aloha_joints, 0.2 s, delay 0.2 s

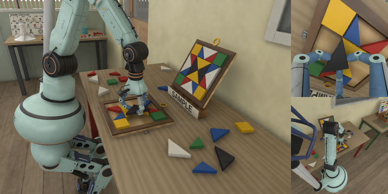R joints 52 10 121 14 42 -152, 230 -306 862, 1 0 -100, 0 100 0, 41, tips 0 -31 133, 23 13 132, -24 13 132. Torso joints 155. Base. Camera -36 -1009 1323, 36 81 -47, 92 -39 2
[0.909, 0.179, 2.112, 0.242, 0.741, -2.650, 0.29, 0.000, -0.031, 0.133, 0.023, 0.013, 0.132, -0.024, 0.013, 0.132, 0.155, 0.000, 0.000, 0.000]

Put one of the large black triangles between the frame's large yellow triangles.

[0.907, 0.194, 2.110, 0.243, 0.726, -2.659, 0.18, 0.000, -0.025, 0.130, 0.018, 0.008, 0.129, -0.018, 0.009, 0.129, 0.155, 0.000, 0.000, 0.000]
